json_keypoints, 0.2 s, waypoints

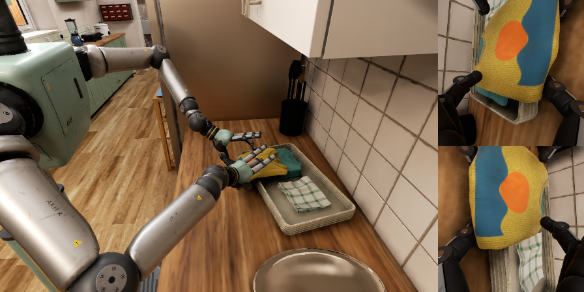R 651 -31 973, 66 56 -50, 58 4 82, 78, tips 0 -49 145, 23 102 129, 0 47 147, -23 99 132. L 648 68 977, 73 -45 -52, -59 -4 -80, 76, tips 0 48 145, 23 -103 129, 0 -46 147, -23 -103 129. Base. Camera 441 -658 1524, 12 83 -55, 98 -17 -4
{"right": {"points": [571.2, -97.8, 1032.7, 622.7, -32.6, 933.2, 679.1, -28.7, 1013.3], "thumb": [0.0, -49.0, 145.3], "index": [23.0, 102.5, 129.3], "middle": [0.0, 46.7, 146.8], "ring": [-23.0, 99.4, 132.1]}, "left": {"points": [560.9, 122.1, 1039.3, 619.6, 66.6, 938.3, 676.9, 70.2, 1015.7], "thumb": [0.0, 48.2, 144.9], "index": [23.0, -102.7, 128.8], "middle": [0.0, -45.9, 146.6], "ring": [-23.0, -102.8, 129.1]}, "base": [0.0, 0.0, 0.000]}

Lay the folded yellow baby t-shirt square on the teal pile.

{"right": {"points": [573.2, -93.4, 1032.5, 627.0, -29.8, 934.4, 680.7, -26.4, 1010.0], "thumb": [0.0, -46.0, 145.3], "index": [23.0, 101.5, 130.3], "middle": [0.0, 42.7, 146.8], "ring": [-23.0, 103.1, 129.2]}, "left": {"points": [564.2, 119.1, 1038.7, 624.6, 65.0, 938.9, 679.5, 68.4, 1013.2], "thumb": [0.0, 46.2, 144.9], "middle": [0.0, -41.9, 146.5], "ring": [-23.0, -102.5, 129.5]}}
